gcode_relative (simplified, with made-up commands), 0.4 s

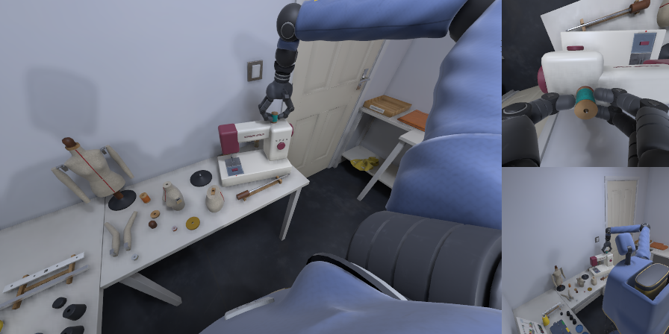R 727 -481 1038, 12 1 -99, 31 95 5, 26, tips 0 -27 158, 15 21 160, -15 21 160. Base. Camera 128 -46 1430, 64 -33 -70, -46 -89 0

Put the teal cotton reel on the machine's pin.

G91 G1 X0.0 Y0.0 Z0.0 A0.0 B0.0 C0.0 S44.3
M100 (thumb) 0.0 -5.4 0.0
M100 (index) 0.0 8.6 0.0
M100 (middle) 0.0 10.3 -0.1
